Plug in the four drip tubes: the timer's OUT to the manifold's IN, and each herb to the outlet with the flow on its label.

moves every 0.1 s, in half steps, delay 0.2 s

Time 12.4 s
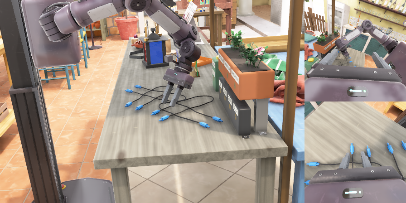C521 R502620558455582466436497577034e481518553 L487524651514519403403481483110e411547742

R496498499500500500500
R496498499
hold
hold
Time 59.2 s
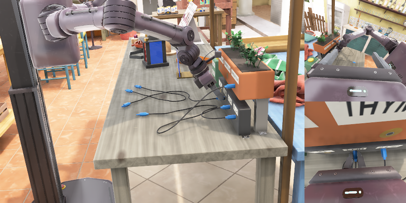C521 R554620565555584499500499400013e469529517 L487524651514519403403482483110e411547742

R491498503
hold
hold
hold
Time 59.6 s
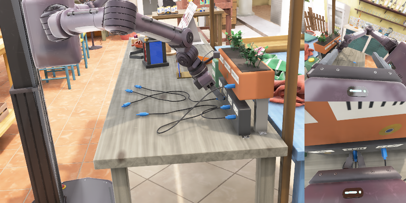C521 R554620565557582499500500400013e468529515 L488524651514519403403481483110e411547742

R496496501500500500500 B500500500
hold
hold
hold
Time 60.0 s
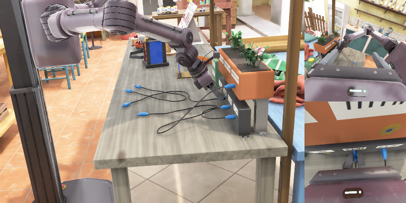C521 R554620565557582499499500400013e468529515 L488524651514519403403481482110e411547742

R498498500
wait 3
R496498499500500500521
hold
hold
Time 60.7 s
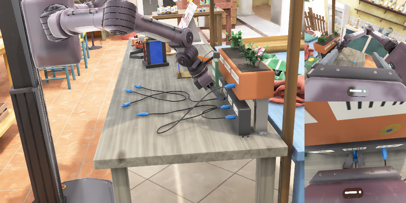C521 R554620565557582499500500400013e468529515 L487524651514519403403481482110e411547742

hold
hold
hold
hold
R487486502
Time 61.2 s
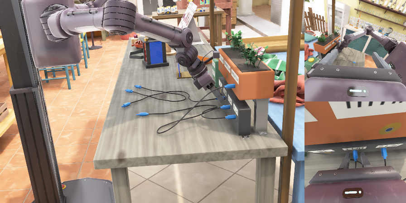C521 R554620565557582499500500400034e468529515 L487524651514519403403481483110e411547742

R465466504
R452460508502508502500
R454468510501520504500
R457478513501530506500
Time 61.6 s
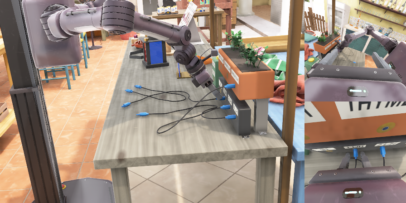C521 R549616566557582499499500400034e465528512 L488524651514519403403481483110e411547742

R457484515501534508500
R454490516501536508500
R452494518503536509500
R452496518503536507500e528488548
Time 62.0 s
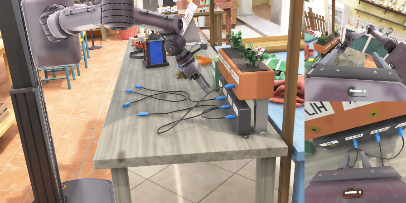C521 R541611568552584490480500402034e468526516 L487524651514519403403481482110e411547742

R452498518503536507500e527484552
R452500518503536507500e525482553
R454502518503536507500e523480555
R454504518503536505500e519480552
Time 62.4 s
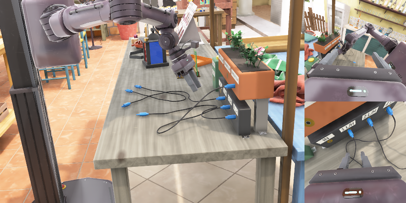C521 R529611573542588477451501413034e474522527 L487524651514519403403481483110e411547742

R454502520504536503500e516480549
R452502518503536505500e512480547
R454502518503536505500e510480548
R454502518504538503500e508482546
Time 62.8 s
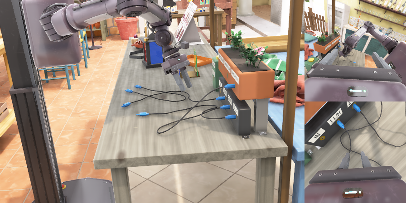C521 R521611577533589470432501427034e477518535 L487524652514519403403481483110e411547742

R454502520502538500500e507482544
R452502518502536500500e505482543
R452502518502536502500e503484541
R454502518502536502500e503488543
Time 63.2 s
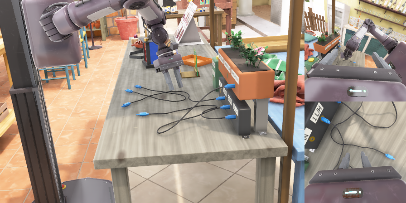C521 R510612582521591463412501452034e479513547 L487524652514519403403481483110e411547742

R454502518500536500500e501488541
R454502518500536500500e499488540
R454502516500536500500e499490538
R454502516498536500500e500494536
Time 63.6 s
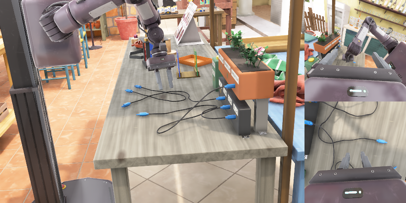C521 R501613585511591460403500474034e479510553 L487524652514519403403481483110e411547742

R452502518498536500500e497492538
R452502518498536502500e496492536
R454502516496536501500e496494532
R454502518496536501500e497496530
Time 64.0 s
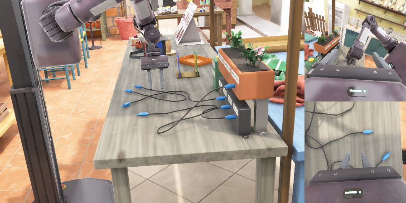C521 R490613590498590457400501505034e478507563 L487524652514519403403481483110e411547742

R454502518496536501500e497498528
R454502518496536501500e498500524
R454504516496536501500e499504518
R454504516495536503500e502508511
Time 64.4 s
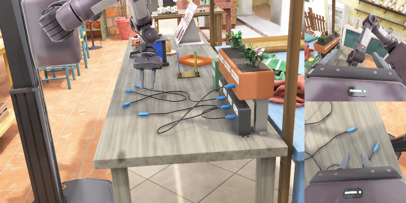C521 R480614595485589456405500532034e477506569 L487524652514519403403481483110e411547742

R453506514495536505500e502508511
R457510513497532504500e503508505
R460512509497530504500
R467516502497524504500
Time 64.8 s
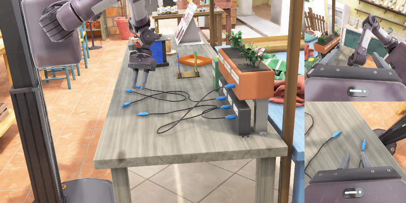C521 R471615598473587458416500554034e477507570 L487524652514519403403481483110e411547742

R474522496498516502500
R483518495498510502500
R492508497
hold
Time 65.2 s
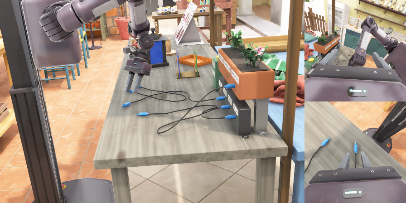C521 R464620599464585462428500569034e480513568 L487524652514519403403481483110e411547742

hold
hold
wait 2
R499500496
hold
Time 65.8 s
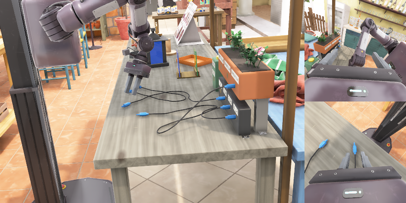C521 R463620599463585462428500570034e480513568 L487524652514519403403481482110e411547742

hold
R499500496
R493510493
R490520488
R486526485
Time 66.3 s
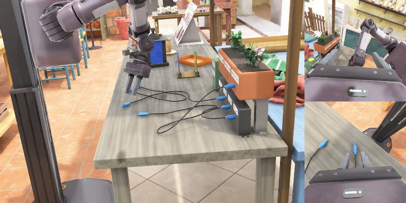C521 R463621599463585462428500570034e480513568 L487524652514519403403481483110e411547742

R487530483
R487528483
R488524486
R492518488
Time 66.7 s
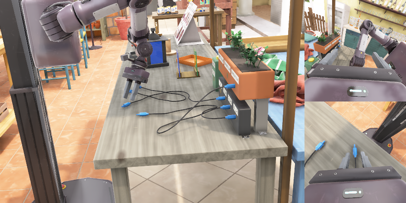C521 R461627596463585462428500570034e481518567 L487524652514519403403481483110e411547742

R494514491
hold
R496502497
hold
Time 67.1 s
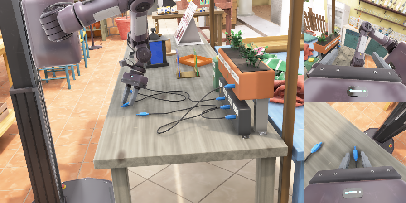C521 R459631594463585462428500570034e482520566 L487524652514519403403481483110e411547742

hold
hold
R498500498500500498466
hold
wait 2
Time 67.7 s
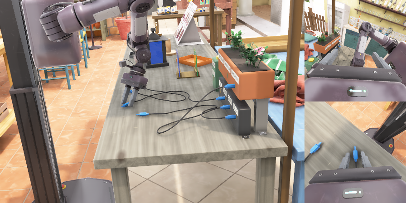C521 R459631594464585462428501570034e482520566 L487524652514519403403481483110e411547742

hold
hold
hold
hold
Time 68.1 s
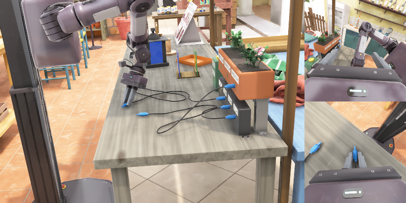C521 R459631594464585462428501570014e482520566 L487524652514519403403481482110e411547742

hold
hold
R498476498502496500500
R498454498502488498500e490462498
R498444498505478497500e485452503
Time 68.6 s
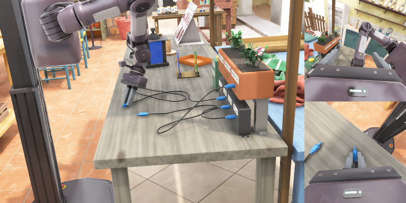C521 R459629594464585462428500569013e482518565 L487524652514519403403481483110e411547742

R501444496505470497500e480446509
R509444494505466497500e479446504
R518446489507464497500e476450498
R527452482507462497500
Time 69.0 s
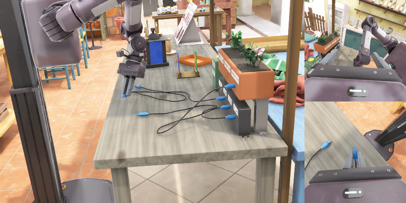C521 R460618594473587459417500555013e479510565 L487524652514519403403481483110e411547742

R534458478507462497500
R541468475507464497500
R546478471504464499500
R550484470504462499500
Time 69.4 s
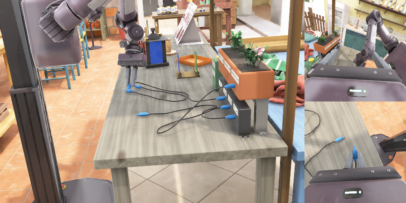C521 R468608589488590458403500526013e472497561 L487524652514519403403481483110e411547742

R550488470504462499500
R550488470504462499500e483478481
R550488470504462499500e483478481
R550488470502464498500
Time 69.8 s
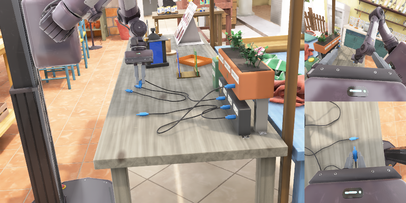C521 R479605583501591459400500497013e469492556 L487524652514519403403481483110e411547742

R550490470502464500500
R550490472502462500500e495504460
R550488470502462500500e496510455
R550488470500462500500e495508457
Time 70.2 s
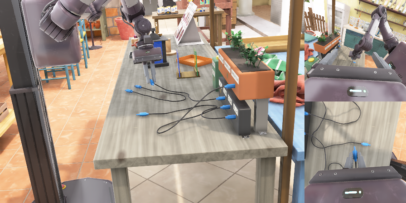C521 R491602577512592463405500469013e466489549 L487524652514519403403481482110e411547742

R548488470498462498500e498514455
R548490470498462498500e495512457
R550490472498462498500e494514454
R550488472498462498500e495520450
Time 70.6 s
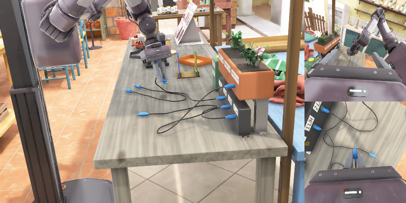C521 R502600571522592467418500443013e464492539 L487524652514519403403481483110e411547742

R550488470496462497500e493528446
R550488470497462495500e494538442
R550488472497462495500e491544437
R548490472497462495500e488546439
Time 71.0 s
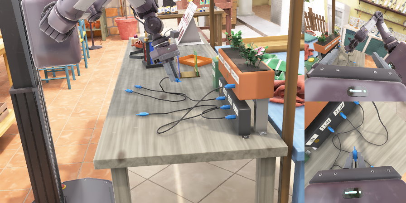C521 R514598565533591474437500422013e462497526 L487524652514519403403481482110e411547742

R550490470497464493500e484550440
R551488474497464493500e483554444
R551488476497462493500e481554448
R551490476497462491500e480552454
